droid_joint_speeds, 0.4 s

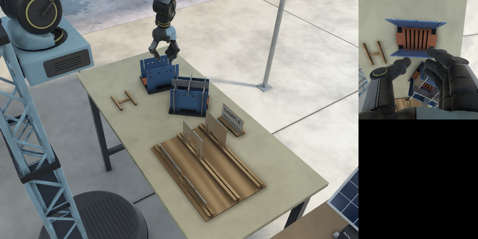R joints -10 59 11 106 -13 12 41, 647 236 1053, 3 13 -99, 97 -23 0, 35, tips 0 -30 176, 30 28 178, 0 28 178, -30 27 178. Torso joints 897. Camera -106 -1020 1940, 41 61 -67, 83 -56 0

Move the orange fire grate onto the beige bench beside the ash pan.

[-0.13, 0.13, -0.04, -0.12, 0.04, -0.04, 0.06, 0.77, 0.000, 0.000, 0.000, 0.000, 0.000, 0.000, 0.000, 0.000, 0.000, 0.000, 0.000, 0.000, 0.000]
